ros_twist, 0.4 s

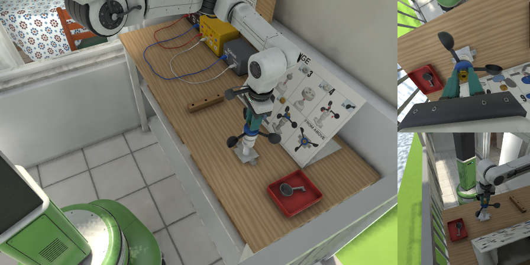R 566 -344 168, 0 0 -100, 52 86 0, 23. Base. Camera 8 -614 842, 47 42 -77, 67 -74 0

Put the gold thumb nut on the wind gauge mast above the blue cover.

twist: {linear: {x: 0.000, y: 0.001, z: -0.001}, angular: {x: 0.00, y: 0.00, z: -2.07}}
gripper: {position: 0.000}
cmd_vel: {linear: {x: 0.000, y: 0.000}, angular: {z: 0.000}}
